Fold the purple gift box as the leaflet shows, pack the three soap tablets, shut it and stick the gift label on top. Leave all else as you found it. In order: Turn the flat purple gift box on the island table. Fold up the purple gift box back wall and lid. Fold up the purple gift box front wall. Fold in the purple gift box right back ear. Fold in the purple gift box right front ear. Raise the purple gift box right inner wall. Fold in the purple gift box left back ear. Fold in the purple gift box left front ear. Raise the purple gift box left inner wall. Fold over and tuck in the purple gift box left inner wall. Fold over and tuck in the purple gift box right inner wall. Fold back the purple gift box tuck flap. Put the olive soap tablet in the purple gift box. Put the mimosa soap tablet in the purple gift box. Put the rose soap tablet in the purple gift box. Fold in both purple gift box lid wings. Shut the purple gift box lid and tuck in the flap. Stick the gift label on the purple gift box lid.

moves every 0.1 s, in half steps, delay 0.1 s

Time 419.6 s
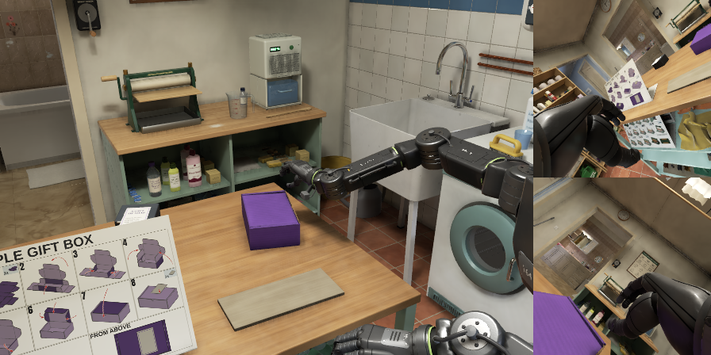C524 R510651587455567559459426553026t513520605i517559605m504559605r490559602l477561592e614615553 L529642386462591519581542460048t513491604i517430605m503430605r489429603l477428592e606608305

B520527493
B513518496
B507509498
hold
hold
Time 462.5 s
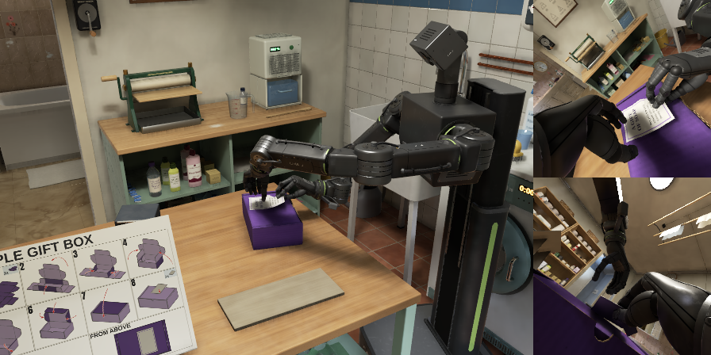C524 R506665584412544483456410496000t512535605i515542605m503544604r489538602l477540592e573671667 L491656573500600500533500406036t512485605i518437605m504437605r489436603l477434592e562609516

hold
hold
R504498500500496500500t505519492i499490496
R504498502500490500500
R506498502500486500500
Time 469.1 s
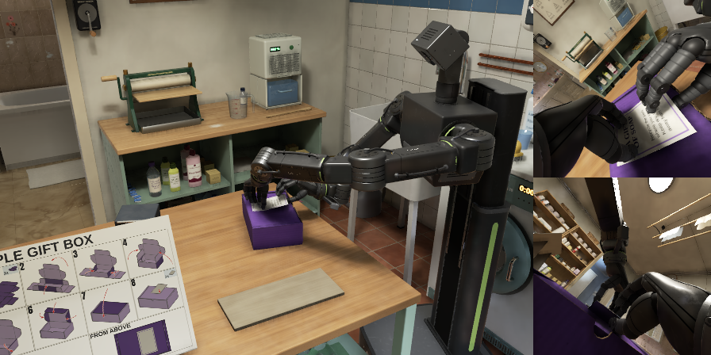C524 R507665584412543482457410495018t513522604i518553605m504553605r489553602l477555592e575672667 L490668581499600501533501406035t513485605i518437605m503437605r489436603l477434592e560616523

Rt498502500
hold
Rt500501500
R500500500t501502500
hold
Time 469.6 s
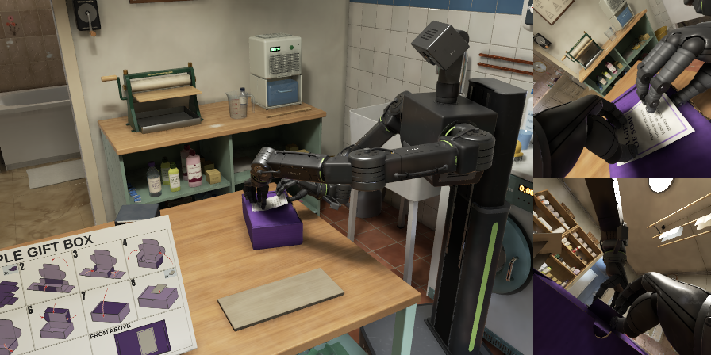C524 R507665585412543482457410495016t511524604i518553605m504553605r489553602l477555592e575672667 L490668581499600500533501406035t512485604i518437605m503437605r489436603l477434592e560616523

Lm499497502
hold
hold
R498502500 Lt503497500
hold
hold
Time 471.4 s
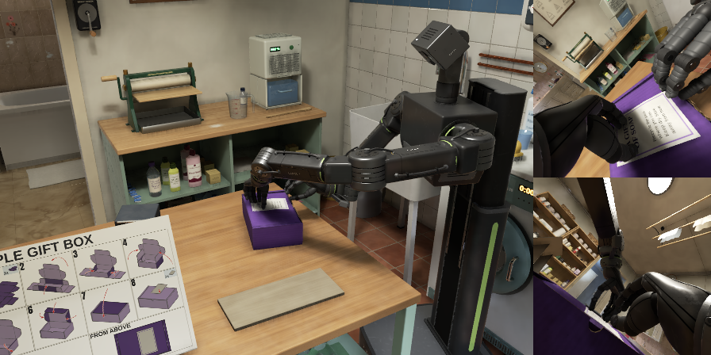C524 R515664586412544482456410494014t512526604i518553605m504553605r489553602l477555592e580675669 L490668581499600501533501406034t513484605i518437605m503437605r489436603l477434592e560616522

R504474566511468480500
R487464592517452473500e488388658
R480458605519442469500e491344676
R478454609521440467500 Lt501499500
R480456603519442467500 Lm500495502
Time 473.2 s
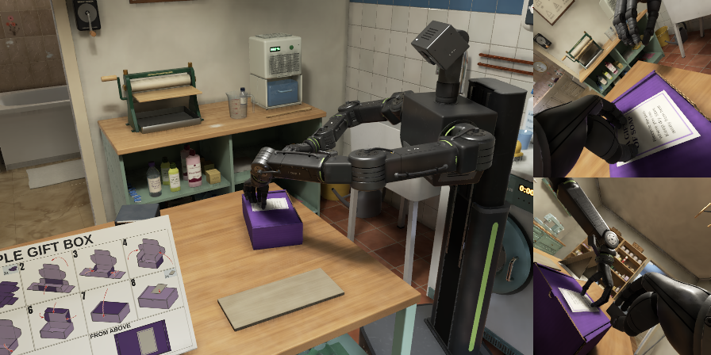C524 R514653613446571455446429455014t512526604i518553605m504553605r489553602l477555592e583636710 L490668581499600501534501406034t513484604i518437605m503437605r489436603l477434592e560616523

hold
L504498500m500492503
L510484500498500498500t499500501e500480494
L532484507
L554490512t499501500
L554506510m500503499
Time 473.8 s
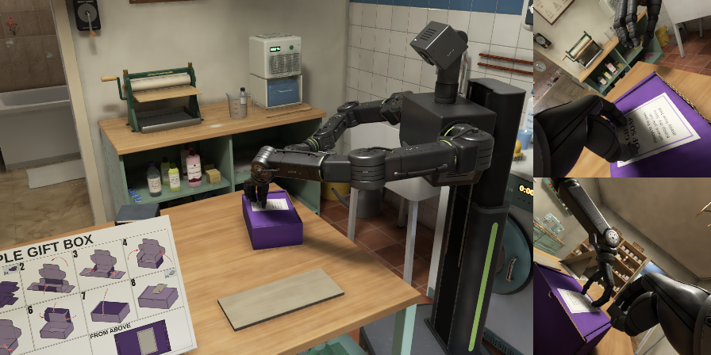C524 R513654612446571455445429455014t512526604i518553605m504553605r489553602l477555592e583636710 L491667582500600500534500406037t513484605i518437605m503431608r489436603l477434592e560614521

L540522505t500500499m500506497
L518522501m500506498
R500502498 L506514500
L504498498m500502500
L508484498
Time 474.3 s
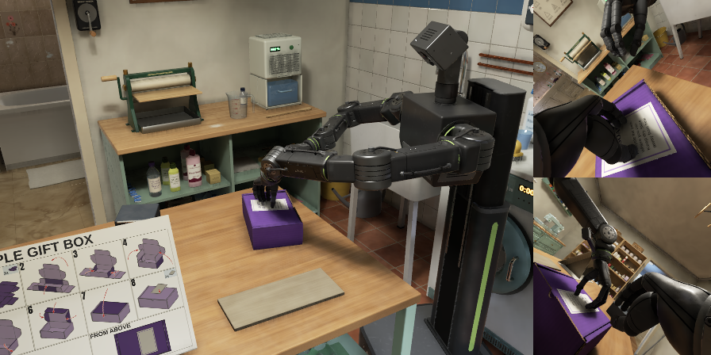C524 R513653612446571455446429455014t512526604i518553605m504553605r489553602l477555592e583636710 L498668584499600500534500406036t512485604i518437605m503435605r489436603l477434592e562613516

L526480499m501502500
L544480502
L560494504e515480465
L560508504m500499500e513482470
L544520504e509492482
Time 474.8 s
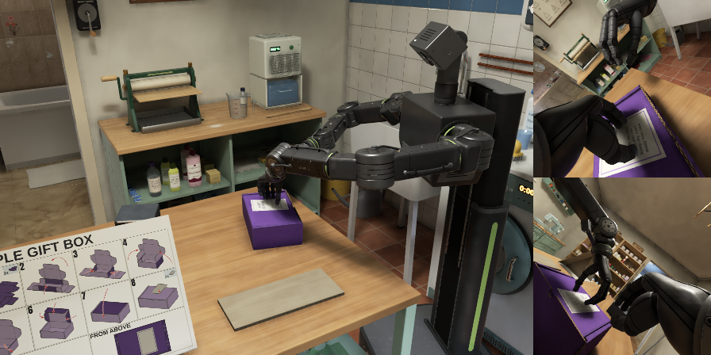C524 R513654612446571455446429455014t512526604i518553605m504553605r489553602l477555592e583636710 L503666584500600500534500406035t512485604i518437605m504437605r489436603l477434592e563611512

L526526501e504508490
L510522500e500512500
L504510498
L504494496m500500501
L504482494i500499501
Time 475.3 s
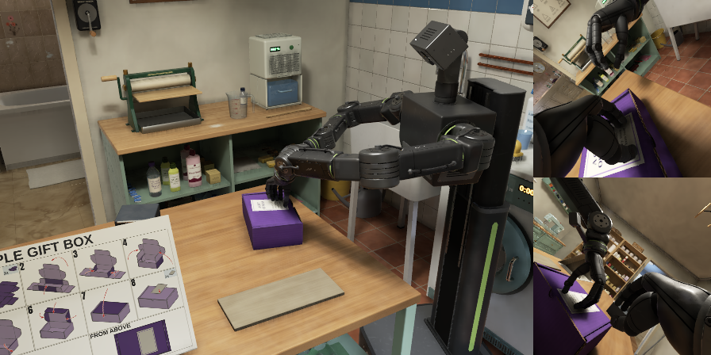C524 R513654612446571455446429455014t512526604i518553605m504553605r489553602l477555592e583636710 L508669585500600500534500406035t512485604i518437605m503437604r489436603l477434592e565610510

L503484478t501500501
L503492466
L505508466
L505520478
L502520490
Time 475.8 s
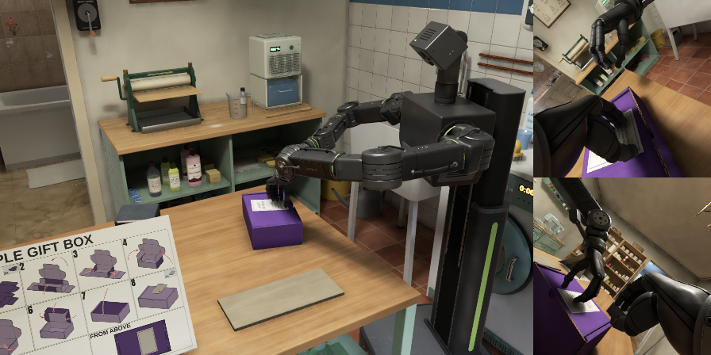C524 R513654612446571455446429455014t512526604i518553605m504553605r489553602l477555592e583636710 L508667581500600500534500406035t513484605i518436606m504436605r489436603l477434592e566610507

L502512498
L502498498
L498486496
L484480495t500500499i500500499
L468478495
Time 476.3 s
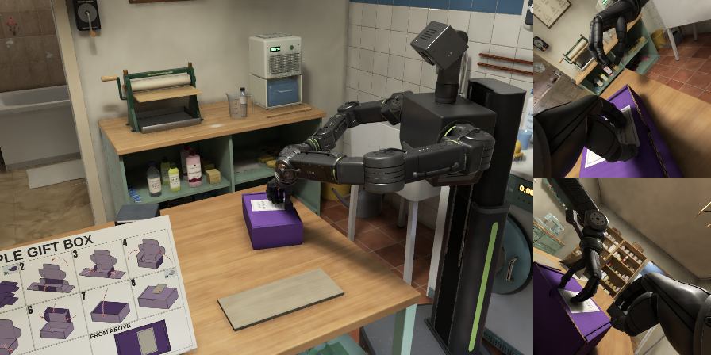C524 R513654612446571455445429455014t512526604i518553605m504553605r489553602l477555592e583636710 L508668580500600500534500406035t513484605i518436606m504436605r489436603l477434592e566610506

L456490494
L452504494e485512535
L464518495i500500501
L480524497
L494520498
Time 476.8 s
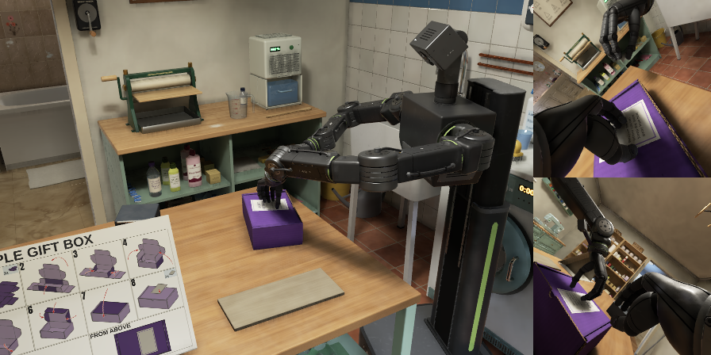C524 R513654612446571455445429455014t512526604i518553605m504553605r489553602l477555592e583636710 L500668579501600500534500406035t513484604i518436605m504436605r489436603l477434592e564612512

L500510496
L498496496
L490482496
L466480493
L446484492
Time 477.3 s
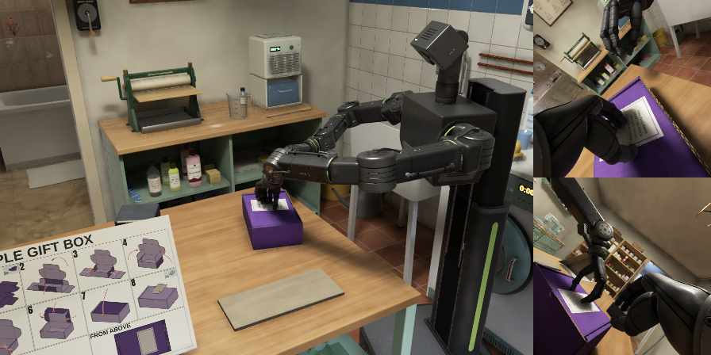C524 R513654612446571455445429455014t512526604i518553605m504553605r489553602l477555592e583636710 L499668579500600500533500406035t513484604i518437606m504437605r489436603l477434592e563613512

L452504494
L468522495
L486524497
hold
L500512496
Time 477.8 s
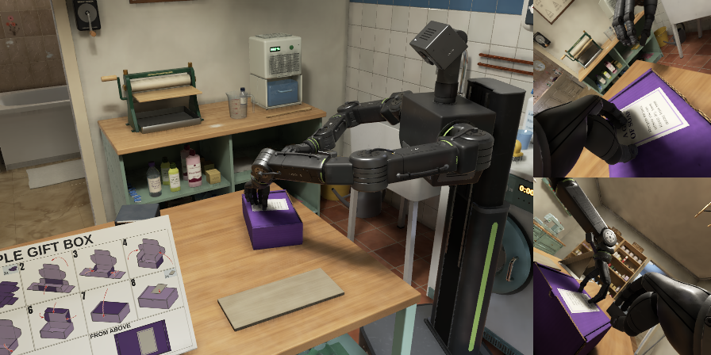C524 R513654612446571455446429455014t512526604i518553605m504553605r489553602l477555592e583636710 L491668578500600500533500406034t513484604i518437606m504438605r489436603l477434592e561616519

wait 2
Lm499498501
Li499499500
hold
R498498504502500498500t501493500i500507500m500507500r500507500l500507500 L502500496t500506501i499493500m499491501r500495500l500495500
R494494512504498496500t501487500i500512500m500512500r500512500l500513500 L502484496t500512501i499485500m499484501r500489500l500490500
R489490522506496494500t501483500i500517500m500516500r500512500l499516500 L504466492498498500500t500516500i499477499m499477500r500485500l500488498
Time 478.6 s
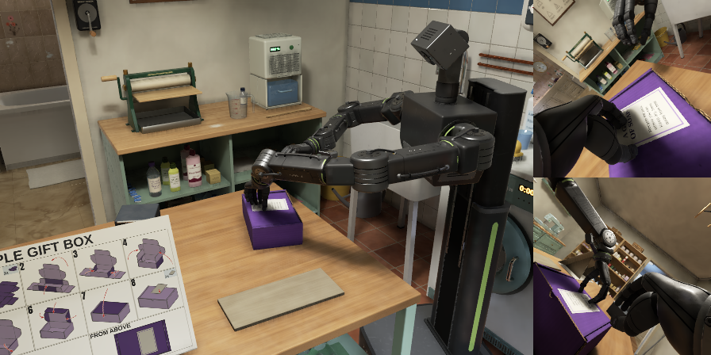C524 R513654613446571455445430455021t512523604i518556605m504556605r489557602l477559592e583635710 L491668578500600501533501406040t513487605i517435605m503435605r489434603l477431592e561616519

R487488530506494494500t500482500i500518500m500518500r500514500l500514499e504474510 L508452488500496500500t500517499i500479498m500472497r500483499l500488496e507466480
R491486532508494492500t500482500i500518500m500518500r500517500l500512497e505456516 L523444467502488502500t500516498m501484499r500485499l500489495
R491486532508494492500t500482500i500517500m500518500r500520500l501512496e503452514 L542446438506478504500i501495499m501495500r500489499l500491496
R489484532508496492500t500486499m500514500r500517499l500511496 L562450406510468506500i501500500m501502501r500495500
R487486530506496492500i500507499l500507497 L576452383512460508500m500503501
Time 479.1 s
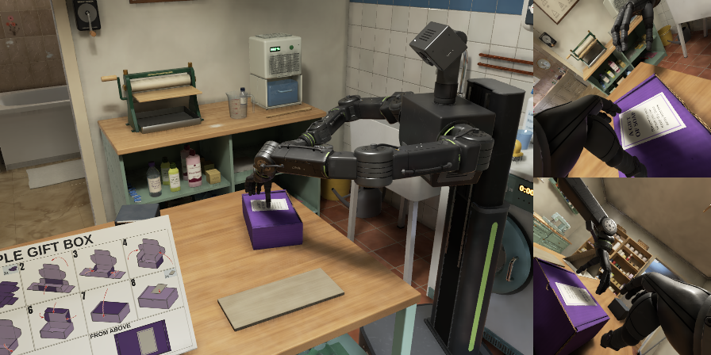C524 R511652618451575456444434450072t513497605i518583606m504582606r489580603l477579590e584629713 L493660574499600501538501408081t513509603i517410604m503407604r489412602l476414587e563609512

R487486530506494492500l500505497 L587450371514456509500
R487488532506494492500 L591448367514454509500
R489488532508494492500 L591450367514454507500
R489488532506496492500l499502499 L587452373514454507500
R491488526506496494500 L572460395512462504500e619492422
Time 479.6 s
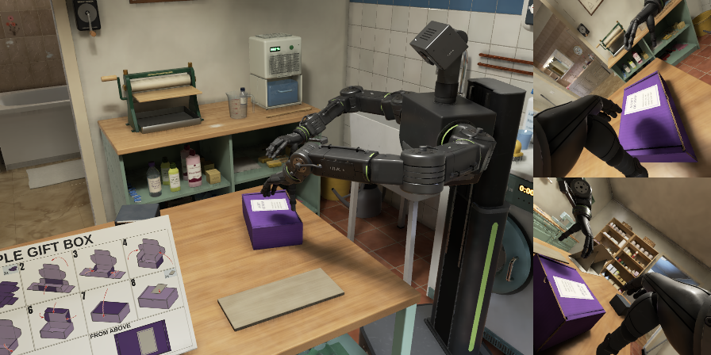C524 R508650624456580458443440445080t513490603i518589604m504590606r489590602l477586587e585621715 L508651550491599508563512423081t513511603i518411604m503410605r489410602l477413586e585602484

R493490518 L551472426508474502500
L530484459504486502500
L513494482502494500500
hold
L502498498
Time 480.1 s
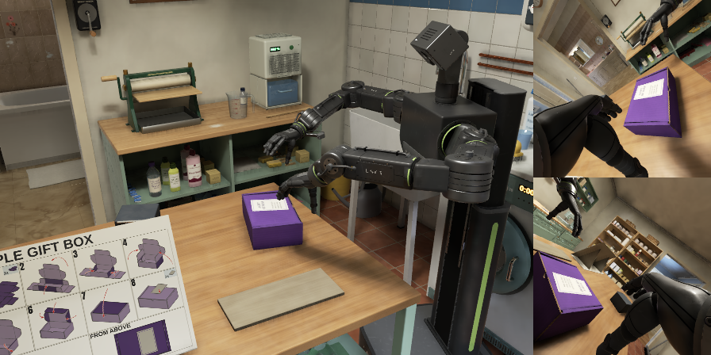C524 R507648627459582460442443442080t513490603i518589604m504590606r489590602l476588586e586617715 L518645536486598511575518436081t513511603i518411604m503410605r489410602l477413586e602601473

hold
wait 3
R504498502
hold
hold
hold
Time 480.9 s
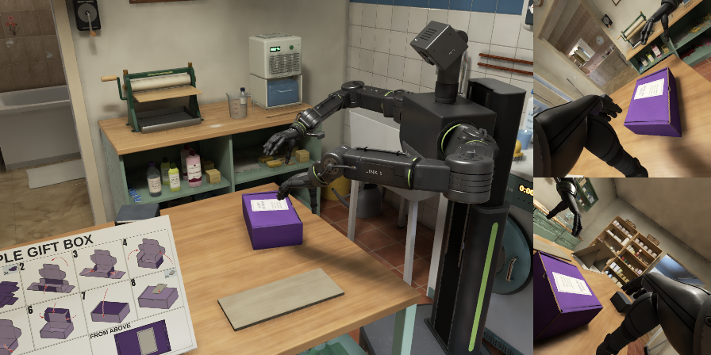C524 R507648628459582460442443442080t513490603i518589604m504590606r489590602l476588586e586617715 L518645535487598511575517436081t513511603i518411604m503410605r489410602l477413586e602601473

hold
hold
hold
hold
hold
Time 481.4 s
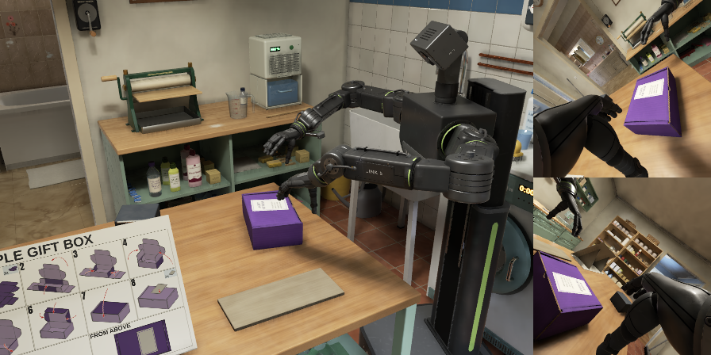C524 R507648628459582460442443442080t513490603i518589604m504590606r489590602l476588586e586616715 L518645535487598511575517436081t513511603i518411604m503410605r489410602l477413586e602601473

hold
hold
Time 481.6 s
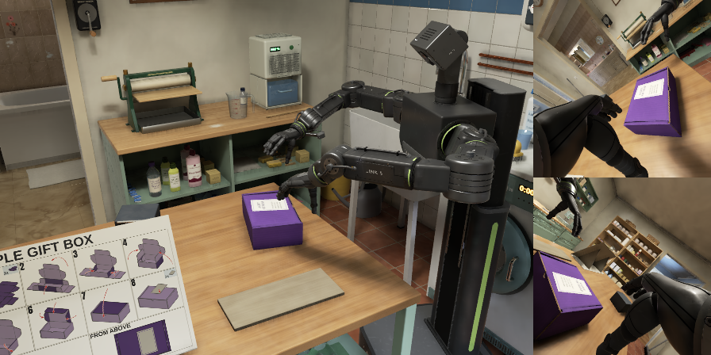C524 R507648628459582460442443442080t513490603i518589604m504590606r489590602l476588586e586616715 L518645536487598511575517436081t513511603i518411604m503410605r489410602l477413586e602601473

hold
hold
hold
hold
hold
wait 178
done
